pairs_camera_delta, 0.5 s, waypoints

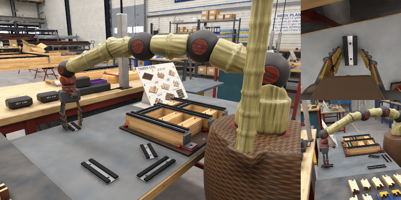R -397 121 1085, 0 96 28, 77 -17 62, 63. Base. Camera 436, 0 -96 -27

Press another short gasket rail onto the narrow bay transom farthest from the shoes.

position x=+0 y=+0 z=+0 grip=-30 | base forward=+0 left=+0 turn_left=+0.0
